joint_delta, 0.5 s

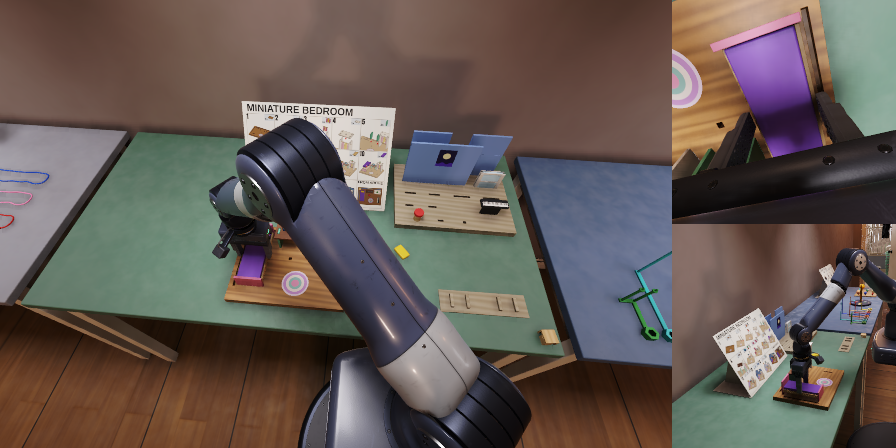R joints -50 62 70 0 49 50, 405 414 59, -1 0 -100, 0 100 0, 67. Torso joints 573. Base. Head 5 55. Camera 13 162 787, 57 5 -82, 10 -100 0

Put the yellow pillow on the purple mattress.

R500477506501517502500 B500500500
